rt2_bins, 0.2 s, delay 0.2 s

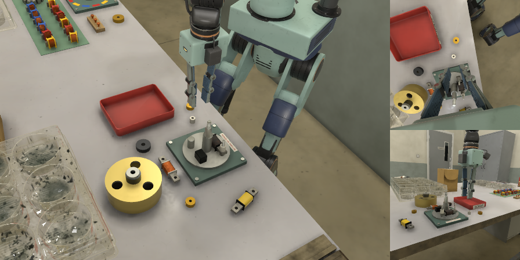R 447 36 111, 0 -1 -100, -92 40 -1, 28. Base. Camera 1084 451 755, -59 -39 -71, -59 80 5

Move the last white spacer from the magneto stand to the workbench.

0 142 157 140 128 128 128 204 128 128 128
